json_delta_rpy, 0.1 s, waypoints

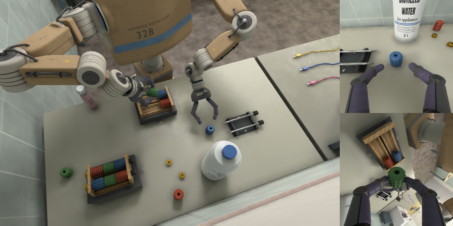R 309 -167 225, -15 55 -82, -67 56 49, 33, tips 0 -25 146, 0 25 146. L 477 19 55, 82 -21 -53, -25 -97 0, 57, tips 0 37 146, 0 -36 146. Base. Camera 702 -334 882, -37 24 -90, 55 84 0

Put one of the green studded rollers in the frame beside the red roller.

{"right": {"position": {"x": -2.3, "y": 3.7, "z": -25.0}, "rotation": {"roll": 0.5, "pitch": -5.9, "yaw": 4.9}, "grip": 0.15, "thumb": {"thumb_x": 0.0, "thumb_y": 11.2, "thumb_z": -3.6}, "index": {"index_x": 0.0, "index_y": -16.6, "index_z": -5.4}}, "left": {"position": {"x": 0.0, "y": -0.1, "z": 0.1}, "rotation": {"roll": 0.2, "pitch": -0.1, "yaw": -0.6}, "thumb": {"thumb_x": 0.0, "thumb_y": 0.2, "thumb_z": 0.0}, "index": {"index_x": 0.0, "index_y": 0.5, "index_z": 0.0}}}
